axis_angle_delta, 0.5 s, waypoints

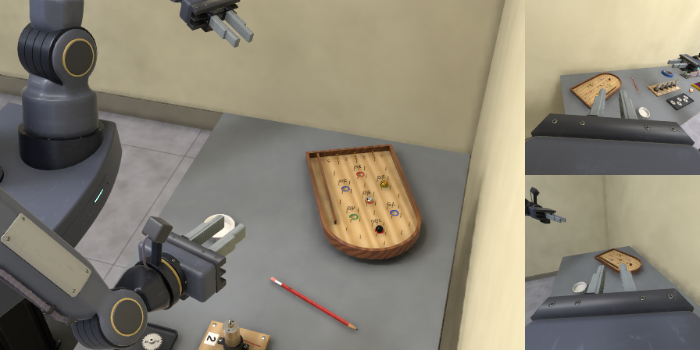R 506 -90 225, 28 94 -19, 96 -27 5, 27. L 363 358 259, 82 -49 -29, -47 -87 12, 24. Camera 787 -671 893, -27 70 -66, 95 32 -4

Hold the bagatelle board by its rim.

right position: 12.1 11.3 -5.2; rotation: -0.45 0.21 -0.87 11.6; gripper: 1.9
left position: 13.2 -8.5 -6.1; rotation: 0.74 0.44 -0.51 31.9
